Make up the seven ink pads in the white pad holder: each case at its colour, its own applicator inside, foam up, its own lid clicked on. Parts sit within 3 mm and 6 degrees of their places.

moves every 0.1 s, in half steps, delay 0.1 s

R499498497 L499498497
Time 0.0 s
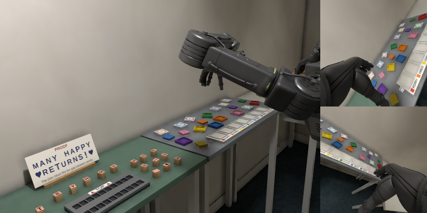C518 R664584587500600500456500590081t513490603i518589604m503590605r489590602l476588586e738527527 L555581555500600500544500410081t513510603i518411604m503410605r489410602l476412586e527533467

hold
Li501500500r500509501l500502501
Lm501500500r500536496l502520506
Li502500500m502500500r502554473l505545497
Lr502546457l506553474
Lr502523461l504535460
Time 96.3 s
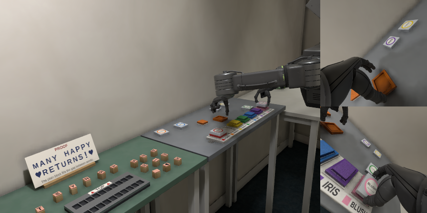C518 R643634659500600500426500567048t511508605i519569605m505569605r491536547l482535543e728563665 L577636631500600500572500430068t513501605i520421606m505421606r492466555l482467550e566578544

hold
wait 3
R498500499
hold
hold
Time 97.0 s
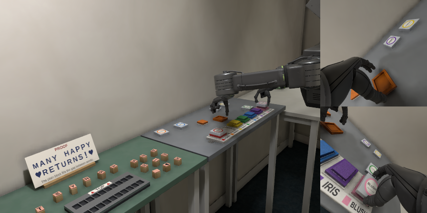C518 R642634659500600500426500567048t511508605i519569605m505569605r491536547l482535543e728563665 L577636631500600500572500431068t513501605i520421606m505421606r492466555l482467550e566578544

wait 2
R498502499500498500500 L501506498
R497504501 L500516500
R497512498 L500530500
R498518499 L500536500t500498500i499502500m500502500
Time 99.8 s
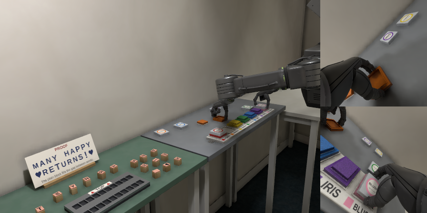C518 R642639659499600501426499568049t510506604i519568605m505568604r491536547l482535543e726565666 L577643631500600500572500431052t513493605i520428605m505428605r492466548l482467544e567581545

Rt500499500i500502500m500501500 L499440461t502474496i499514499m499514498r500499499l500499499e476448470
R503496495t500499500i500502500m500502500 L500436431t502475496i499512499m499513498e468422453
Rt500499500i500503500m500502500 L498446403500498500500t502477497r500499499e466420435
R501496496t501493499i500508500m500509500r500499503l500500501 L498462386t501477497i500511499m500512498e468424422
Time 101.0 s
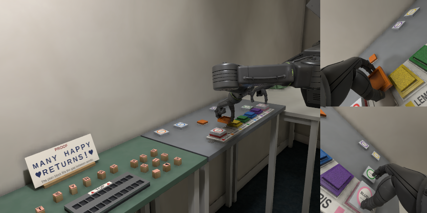C518 R636632663500600500426500567066t512500605i520578605m505578605r492534554l482533548e722562666 L576633589500600501573501432053t512494604i520429605m505429605r492464547l482465542e558565508

R437512552502496501500l500500501 L500536474
R451522542l500500501 L502524489t502480498i499509500m500510499
R467528529r500499501l500500501
R483522515e472502503 L502504497500498500500
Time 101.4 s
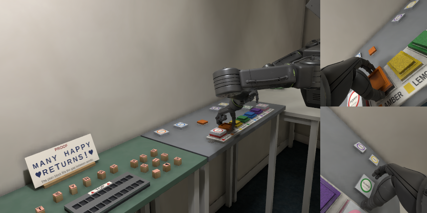C518 R627634671500600500425500566066t512500605i520578605m505578605r492534555l482533549e714562668 L575638585500600500574500433053t513494605i520429605m505429605r492464547l482465542e558568506

Re484500502
Rl501500501
L501500498
hold
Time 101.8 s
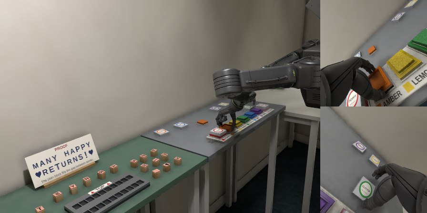C518 R625636673500600500425500566066t512500605i520578605m505578605r492533556l482533550e712562668 L576638585500600500574500433053t513494605i520429605m505429606r492464547l482465542e558568506

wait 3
L502498497
hold
hold
Lt500480498
hold
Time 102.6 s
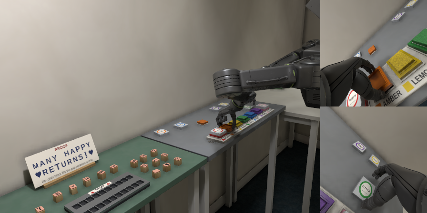C518 R625636673500600500425500566066t512500605i520578605m505578605r492533556l482533550e712562668 L576638585500600500574500433053t513494605i520429605m505429606r492464547l482465542e558568506

hold
R501508498 L499502497500502500500
R501518498 L499504497500504500500
R501532498 L498508496
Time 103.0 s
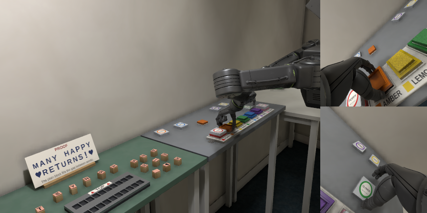C518 R625637673500600500425500566066t512500605i520578605m505578605r492533556l482533550e712563668 L575639585500600500574500433053t513494604i520429605m505429606r492464547l482465542e558568506

R501538498t500502500i500496500m500497500 L499510497
R501534498t500505500i500494500m500495500 L499508497
R501526498i500494500m500495500 L499506497
R501516498t500505500i500494500m500495500 L501502498
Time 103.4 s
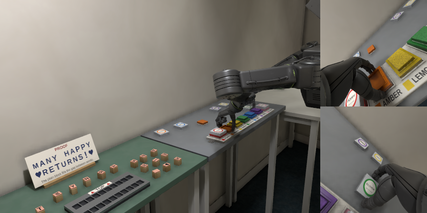C518 R625642673500600500425500566057t513504605i519573605m505574605r492533556l482533550e711566668 L575640584500600500573500432053t513494604i520429605m505429606r492464547l482465542e558569506

Rt500504500i500494500m500495500 L504502501
Rt500504500i500495500m500495500 L503502499
Rt500499500i501500500m500495500 L501504498
Rt500503500i500498500m500499500
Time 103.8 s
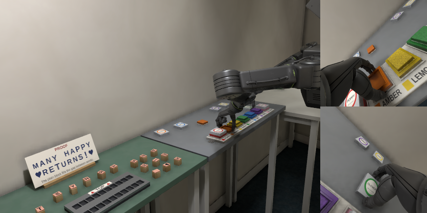C518 R625643673500600500425500566052t512505604i520570605m505570605r492533556l482533550e710566668 L575640585500600500573500432053t513494604i520429605m505429605r492464547l482465542e558569506

Rt501511500i500495500m500497499r500501498l500500499
Rt501520499i499491500m500494499r500500497l500500498
Rt501521498i499491499m500492498
Ri499490499m500491499r500500498l501500498
Ri499489499r500500498l501500498
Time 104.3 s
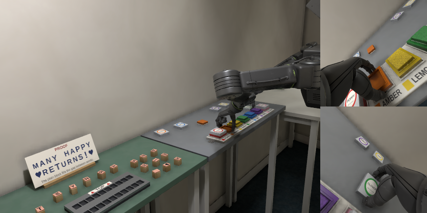C518 R625644673500600500425500566050t512507605i520569605m505570605r492534552l483533547e710566668 L575640585500600500573500432053t513494604i520429605m505429605r492464547l482465542e558569506

R501498498t502524497i499487499m500489498r500500498 Lt501485499i500507500m500507499
R499486497t503537490i499480496m499482495r500500498l500500498 L501502498t500495500i500502500m500503500
R499472494t504544486i498476495m499478493r500500498l500500498 L501500498t500501500i500499500m500499500
R493452481t504545485i498475494m499478493r500500498 Lt500501500i500499500
R487440465m499477493r500500498l500500498 Lt500501500i500498500m500497500
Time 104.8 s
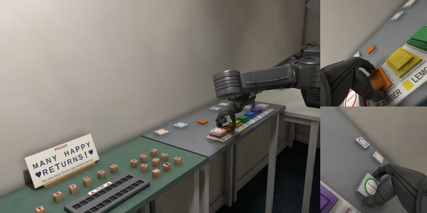C518 R625641672500600500425500566049t513508605i520569605m505569605r492533550l482533545e711565668 L575640585500600500573500432056t513496604i520428605m505428605r492464547l482465542e558569506

R476438434r500501498e473470501 L501498498t500502500i500497500m500497500
R465446408l500501499e448472502 L501492498t500505500i500494500m500494500r500501501l500500501
R455462385 L501478498t500504500i500495500r500502503l500501503
R452480376 L496464502t500502500r500501505l500502505
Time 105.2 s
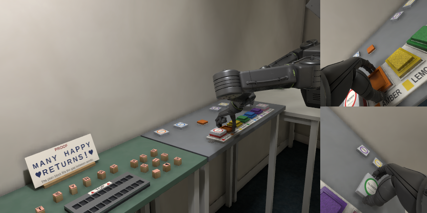C518 R621633663500600500425500566048t513508605i520569605m505569605r492534548l482534544e705561668 L575640585500600500573500432063t513499604i520423606m505423605r492465547l482465543e558569506

R451492370 L482454524500502500500l500501504e498470511
R450496367r500501499l500501499e386508485 L466452549500504500500t500497500i500502500m500503500r500500506l501501505e495466526
R450498367e370494475 L445462581500506500500t500495500i500504500m500505500e501468550
R450500367e360470462 L428476603500508500500t500495500i500504500m500505500e499478568
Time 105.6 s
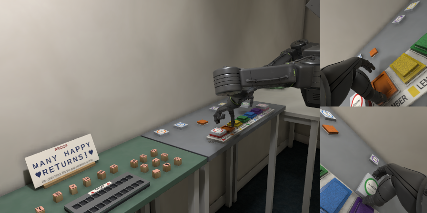C518 R612631640500600501425500566048t513508605i520569605m505569605r492535548l482535543e688562667 L571633590501600500572499431062t513499604i520423606m505424605r492466555l482467549e558564508

R453500371497502501500e354446446 L416486617502508501500t500495500i500504500m500505500l500500501e503486583
R455500378e357434431 L414496621502508501500t500496500i500501500m500502500e509494589
R462504394500502500500e375440428 L421502611502508501500t501482499i499508500m500509499r500500498l500500499
R470508414e399454432 L433512595502510501500t500497500i500501500m500502500r500501500l500499500
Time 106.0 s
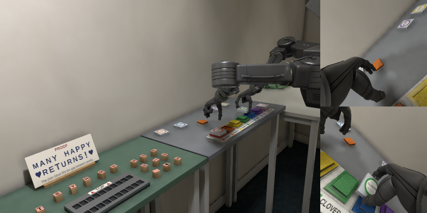C518 R606631623500600500425500567048t513508605i520569605m505569605r492535547l482535543e666553657 L559632606501600499570499428054t513494604i520426606m505428605r492466556l482467550e558562521

R482514443e430472447 L452520569t500502500i500501500m500499500l501500500
R492520468e455486463 L471528545503508502500t499508500r500500501l500500501
L486522525
L495514511
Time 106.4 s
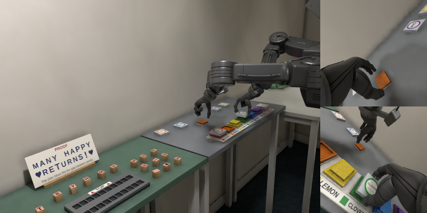C518 R602634614500600501426500567048t513508605i520569605m505569605r492535547l482535543e657549650 L551635617501600500566499425051t513492604i520428606m505428605r492467556l482467550e559564529

L501506503
hold
R502500501
hold
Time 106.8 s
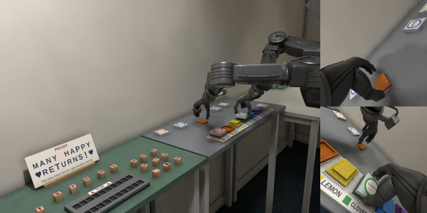C518 R602634614500600500425500567048t513508605i520569605m505569605r492535547l482535543e657549650 L551636618500600500566500424052t513493604i520428606m505428605r492466556l482467550e559565529

hold
hold
L503498499
R504500501
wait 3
L503498499
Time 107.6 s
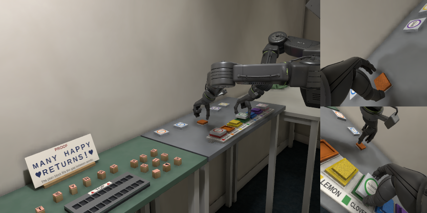C518 R603635614500600500425500567048t513508605i520569605m505569605r492535547l482535543e657550650 L551636618500600500566500425052t512493604i520428606m505428605r492466556l482467550e559565529

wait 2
R499502502t503545484m500478493r499501499 L504506501
R496506502 L504514501
R496512502 L504526501
R499516502 L503530499t500496500i500502500m500503500
R503522499500502500500 L503530499t500494500i500504500m500505500
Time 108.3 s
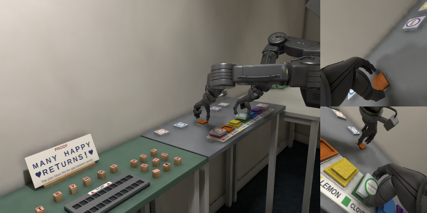C518 R602636615500600500425500567048t511508605i520568605m505569605r491536547l482535543e657551650 L551639618500600500565500424052t513493604i520429606m505428605r492466556l482467550e560567530

R503524499 L501522498500498500500t500494500
R504526498 Lt500495500i500504500m500505500
R504530498500502500500 L503506499t500496500i500505500m500505500
R503530499 Lt500496500i500505500m500505500
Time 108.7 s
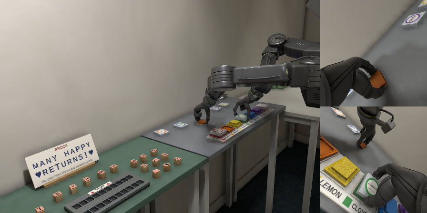C518 R602638615499600501426499568048t510508604i520568605m505569605r491536547l482535543e656553650 L552642618500600500566500425040t513487604i520434606m505434605r492466556l482467550e560569531

Lt500501500i500505500m500499500
L499502502t501492499i500503499m500503499l500500499
R506524499 Lt502474494i499511498m500511497r500500498l501500498
R506524499 Lt504460485i498518495m499519493
